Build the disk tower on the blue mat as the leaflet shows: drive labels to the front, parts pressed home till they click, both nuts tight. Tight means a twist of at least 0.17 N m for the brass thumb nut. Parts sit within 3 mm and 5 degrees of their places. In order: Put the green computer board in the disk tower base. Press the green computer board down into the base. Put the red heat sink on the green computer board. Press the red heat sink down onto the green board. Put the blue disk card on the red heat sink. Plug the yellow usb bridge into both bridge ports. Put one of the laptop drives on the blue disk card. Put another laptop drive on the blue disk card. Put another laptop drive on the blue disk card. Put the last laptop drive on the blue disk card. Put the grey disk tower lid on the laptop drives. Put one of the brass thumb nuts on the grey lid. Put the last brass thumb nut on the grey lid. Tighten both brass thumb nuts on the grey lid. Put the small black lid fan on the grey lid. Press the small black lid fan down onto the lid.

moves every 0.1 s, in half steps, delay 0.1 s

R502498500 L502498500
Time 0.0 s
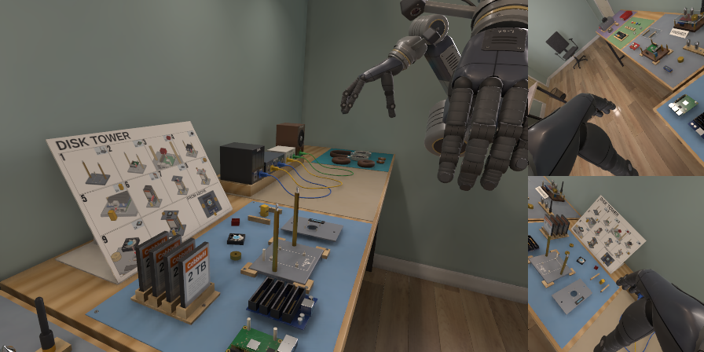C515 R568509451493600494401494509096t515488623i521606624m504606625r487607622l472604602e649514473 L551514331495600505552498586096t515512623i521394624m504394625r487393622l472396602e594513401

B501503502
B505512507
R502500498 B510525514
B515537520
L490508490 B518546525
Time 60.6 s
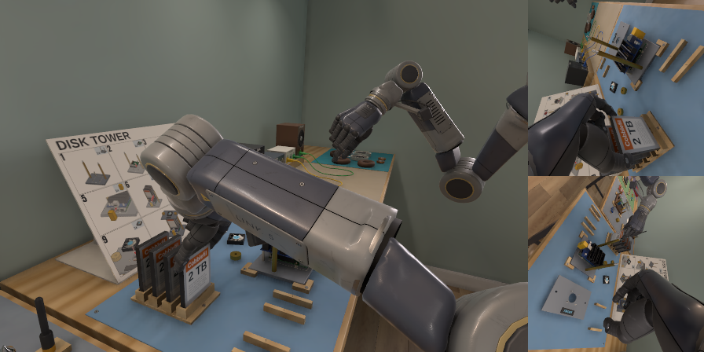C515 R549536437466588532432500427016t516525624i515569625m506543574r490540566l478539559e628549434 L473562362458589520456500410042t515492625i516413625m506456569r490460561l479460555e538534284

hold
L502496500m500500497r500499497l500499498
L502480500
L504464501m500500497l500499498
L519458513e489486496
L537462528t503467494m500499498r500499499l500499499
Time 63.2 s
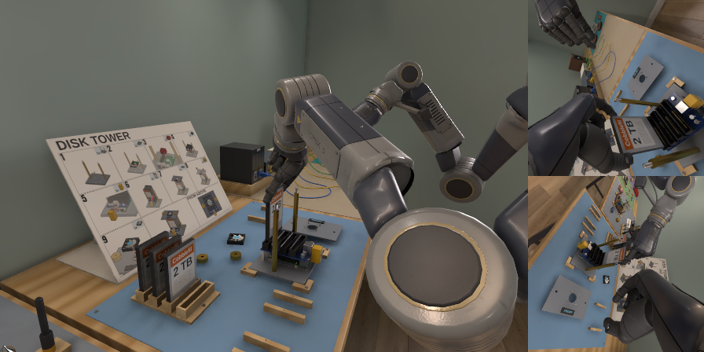C515 R549536438466588532432500427016t516525624i515569625m506543574r490540566l478539559e628549434 L507548400458589520456499410042t516492625i516413625m506455562r490457556l478458551e534532301

hold
L500500500
L498502502
hold
hold
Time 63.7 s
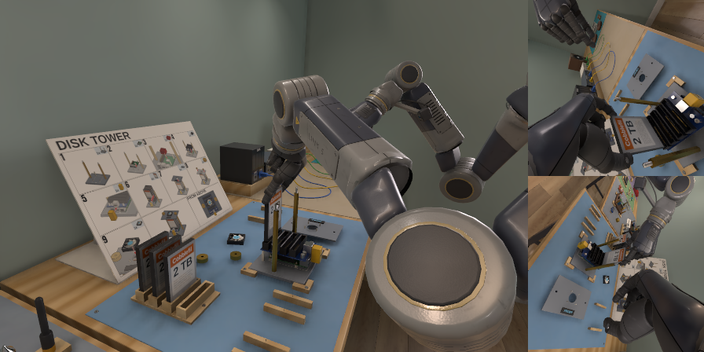C515 R549536438466588532432500427016t516525624i515569625m506543574r490540566l478539559e628549434 L506549401458589520456499410042t516492625i516413625m506455562r490457556l478458551e534532301

L502498498
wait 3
L502500500
L502504500t504467494i501533494
L502506498
L502508498
L502508498
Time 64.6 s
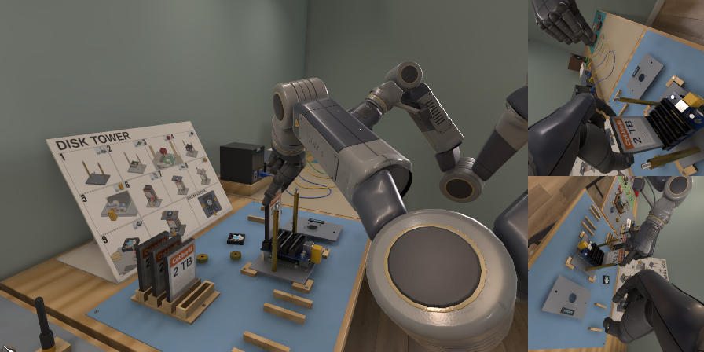C515 R549536438466588532432500427016t516525624i515569625m506543574r490540566l478539559e628549434 L506550401458589520456500410042t518492625i514414625m506455562r490457556l478458551e534532301

Lt501467494
hold
R500500500
hold
L502504498t500466494i505532495
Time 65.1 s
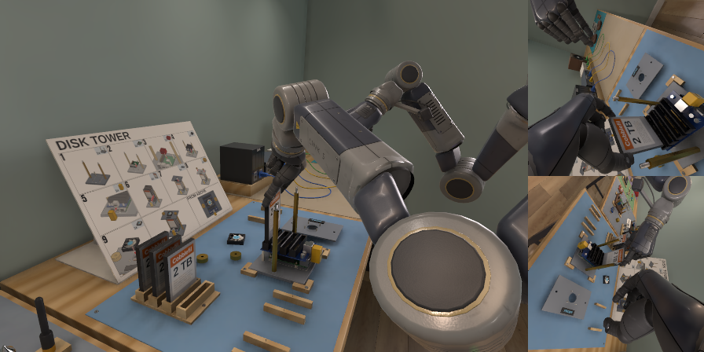C515 R549536437466588532432500427016t516525624i515569625m506543574r490540566l478539559e628549434 L506550401458588520456500410042t517492624i513414625m506455562r490457556l478458551e535533301

L502494498
L502484498
L502486500
hold
L504496497
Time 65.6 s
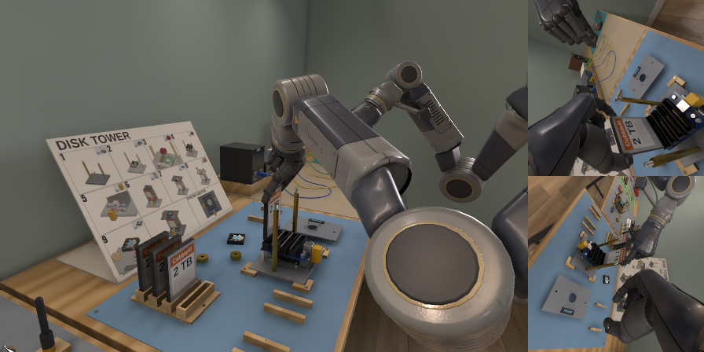C515 R549536438466588532432500427016t516525624i515569625m506543574r490540566l478539559e627549434 L506548401458589520456500410042t515492624i515414625m506455562r490457556l478458551e534532301

hold
hold
hold
L502500498
L502504498
